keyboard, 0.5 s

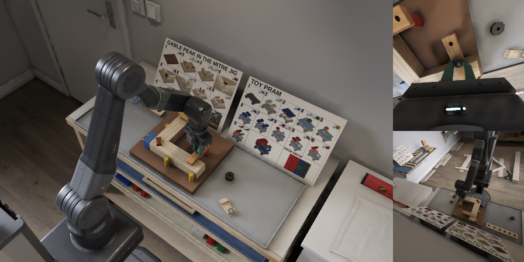R 9 1105 863, 0 100 0, 62 0 -79, 23. Base. Camera 1226, 0 75 66, 100 0 0

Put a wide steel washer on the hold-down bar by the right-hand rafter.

> d1 r19 z10
